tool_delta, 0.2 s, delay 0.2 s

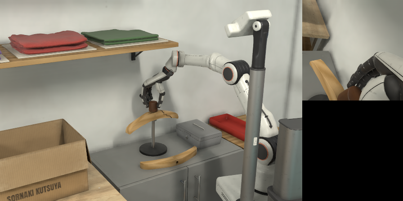R 7 703 2004, 1 100 0, -96 1 29, 40, tips 22 36 176, 30 96 178, 5 98 178, -18 90 173, -39 93 155. Base. Camera 983, 0 32 95, 100 1 0

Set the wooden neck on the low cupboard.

R499499483499502476484t500517496i500490498m501494498r500500500l500500500 B500500500
